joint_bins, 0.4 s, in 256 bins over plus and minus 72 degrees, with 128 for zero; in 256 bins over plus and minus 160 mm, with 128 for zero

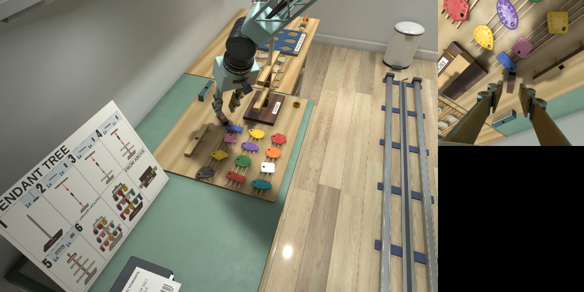R joints 7 49 89 -26 24 50, 994 -184 940, 31 -22 -93, 58 82 0, 43. Torso joints 160. Base. Camera 479 644 1656, 40 -61 -68, -84 -55 0

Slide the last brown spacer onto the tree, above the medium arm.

128 129 127 128 128 128 62 128 128 128 128
